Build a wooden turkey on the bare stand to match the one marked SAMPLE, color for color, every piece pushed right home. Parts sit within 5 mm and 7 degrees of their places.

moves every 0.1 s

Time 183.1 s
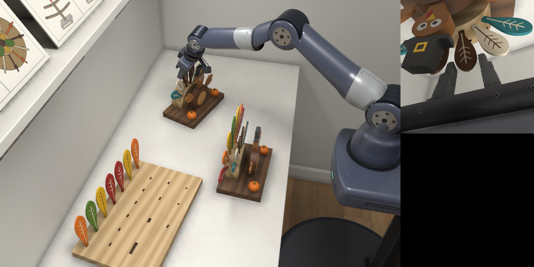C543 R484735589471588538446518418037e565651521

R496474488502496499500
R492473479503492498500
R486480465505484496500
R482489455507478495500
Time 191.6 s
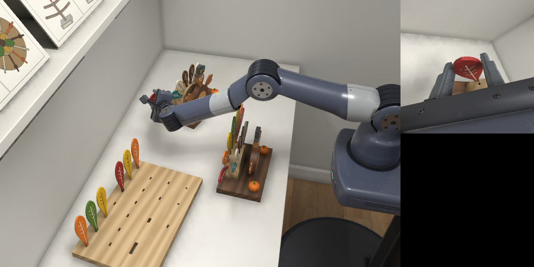C543 R457742560466532588528413542043e546676492

hold
hold
R501500499
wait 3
R503501503500501499500
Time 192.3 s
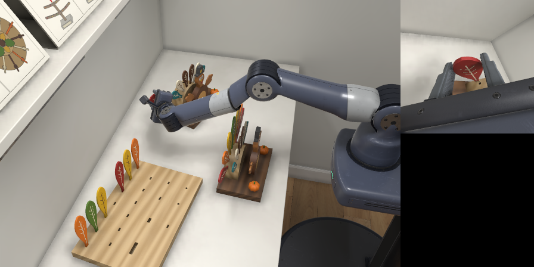C543 R457742559465532588528413542043e545676492

R505502505
R506503506
R506503506
R506504507
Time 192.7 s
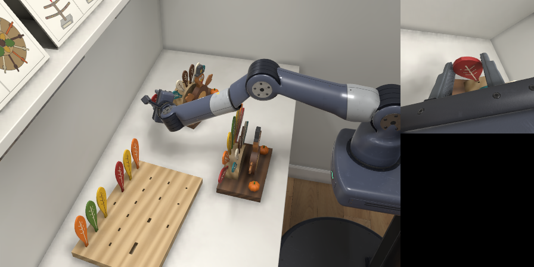C543 R459744561467532589527413542043e546676493

R505503507
hold
R502500501
hold
hold
